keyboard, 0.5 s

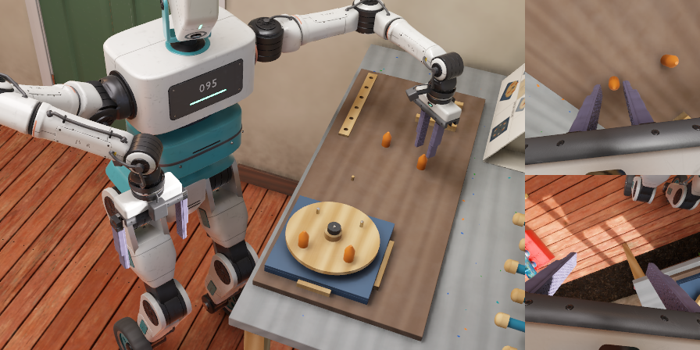R -187 1132 982, 0 100 0, 79 0 61, 128. L 481 1217 1427, -1 100 0, -48 0 88, 39. Base. Camera 1312, 3 68 73, 100 -4 0

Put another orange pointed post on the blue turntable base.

L> d3 f5 w4
